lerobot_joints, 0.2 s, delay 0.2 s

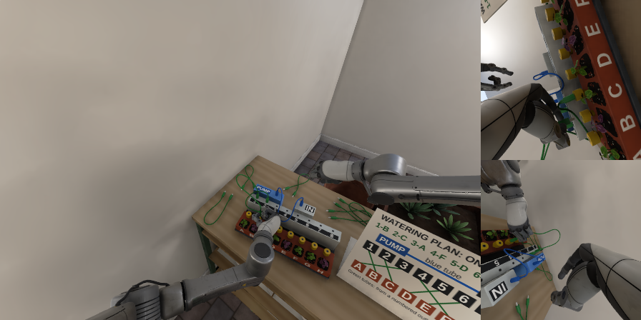R joints 62 78 -94 111 64 0 -21, 642 -296 260, 50 7 -86, 20 96 20, 14, tips 15 29 134, 16 73 135, 7 47 80, -11 43 71. L joints 23 6 -69 74 -56 -53 19, 591 -82 117, 85 39 -36, -42 91 -2, 0, tips 18 -39 122, 19 -60 123, 7 -49 68, -11 -47 60. Torso joints 912. Base. Head 0 42. Camera 138 -3 817, 74 0 -67, 0 -100 0
{"right_j1.pos": 61.9, "right_j2.pos": 77.5, "right_j3.pos": -94.1, "right_j4.pos": 111.1, "right_j5.pos": 63.9, "right_j6.pos": 0.1, "right_j7.pos": -21.4, "right_grip.pos": 14, "right_thumb_x.pos": 15.0, "right_thumb_y.pos": 29.2, "right_thumb_z.pos": 134.5, "right_index_x.pos": 16.4, "right_index_y.pos": 72.6, "right_index_z.pos": 135.3, "right_middle_x.pos": 6.9, "right_middle_y.pos": 47.2, "right_middle_z.pos": 80.2, "right_ring_x.pos": -10.7, "right_ring_y.pos": 43.3, "right_ring_z.pos": 71.2, "left_j1.pos": 23.1, "left_j2.pos": 6.1, "left_j3.pos": -69.4, "left_j4.pos": 73.8, "left_j5.pos": -56.2, "left_j6.pos": -52.6, "left_j7.pos": 19.4, "left_grip.pos": 0, "left_thumb_x.pos": 17.8, "left_thumb_y.pos": -39.4, "left_thumb_z.pos": 122.0, "left_index_x.pos": 19.2, "left_index_y.pos": -60.2, "left_index_z.pos": 123.1, "left_middle_x.pos": 7.2, "left_middle_y.pos": -49.1, "left_middle_z.pos": 67.6, "left_ring_x.pos": -10.8, "left_ring_y.pos": -47.1, "left_ring_z.pos": 60.2, "t1.pos": 911.8, "forward.pos": 0.0, "left.pos": 0.0, "turn_left.pos": 0.0, "pan.pos": 0.1, "tilt.pos": 42.0}

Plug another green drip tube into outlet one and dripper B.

{"right_j1.pos": 62.6, "right_j2.pos": 77.5, "right_j3.pos": -94.9, "right_j4.pos": 111.0, "right_j5.pos": 64.0, "right_j6.pos": 0.3, "right_j7.pos": -21.4, "right_grip.pos": 14, "right_thumb_x.pos": 14.8, "right_thumb_y.pos": 28.7, "right_thumb_z.pos": 134.5, "right_index_x.pos": 16.6, "right_index_y.pos": 72.5, "right_index_z.pos": 135.8, "right_middle_x.pos": 6.8, "right_middle_y.pos": 47.3, "right_middle_z.pos": 80.5, "right_ring_x.pos": -10.6, "right_ring_y.pos": 43.3, "right_ring_z.pos": 71.0, "left_j1.pos": 23.4, "left_j2.pos": 6.3, "left_j3.pos": -69.2, "left_j4.pos": 73.3, "left_j5.pos": -56.0, "left_j6.pos": -52.0, "left_j7.pos": 19.8, "left_grip.pos": 0, "left_thumb_x.pos": 20.9, "left_thumb_y.pos": -69.5, "left_thumb_z.pos": 106.2, "left_index_x.pos": 25.4, "left_index_y.pos": -33.4, "left_index_z.pos": 104.2, "left_middle_x.pos": 7.2, "left_middle_y.pos": -49.0, "left_middle_z.pos": 67.7, "left_ring_x.pos": -10.8, "left_ring_y.pos": -47.1, "left_ring_z.pos": 60.3, "t1.pos": 911.7, "forward.pos": 0.1, "left.pos": 0.0, "turn_left.pos": 0.0, "pan.pos": -0.1, "tilt.pos": 42.0}
